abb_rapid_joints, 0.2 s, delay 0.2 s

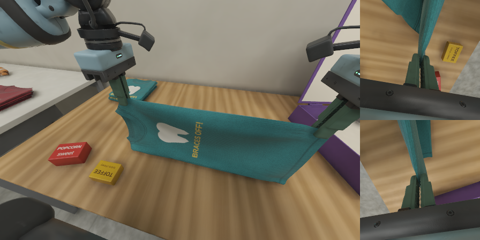R joints 159 44 -95 106 -63 101 -27, 469 -205 188, 0 0 -100, 100 1 0, 5. L joints 157 48 -93 107 -64 103 -28, 466 234 187, -1 0 -100, -100 -2 1, 5. Torso joints 253. Base. Head 15 42. Camera 241 22 359, 72 19 -67, 26 -97 0
T_ROB_R: MoveAbsJ [158.6,43.8,-94.7,105.8,-62.7,100.7,-27.2], vmax, fine, tool0;
T_ROB_R: g_MoveTo 4.8;
T_ROB_L: MoveAbsJ [157.4,48.1,-93.2,106.5,-63.6,103.3,-27.9], vmax, fine, tool0;
T_ROB_L: g_MoveTo 4.5;
Set_torso [252.8];
Set_base [0.0,0.0,0.0];
Set_head [14.9,41.9];

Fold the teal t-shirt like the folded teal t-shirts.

T_ROB_R: MoveAbsJ [155.7,41.7,-95.6,100.2,-64.1,101.0,-30.4], vmax, fine, tool0;
T_ROB_R: g_MoveTo 6.2;
T_ROB_L: MoveAbsJ [154.5,46.0,-93.8,101.6,-65.4,102.9,-31.5], vmax, fine, tool0;
T_ROB_L: g_MoveTo 5.9;
Set_base [0.0,-0.2,0.0];
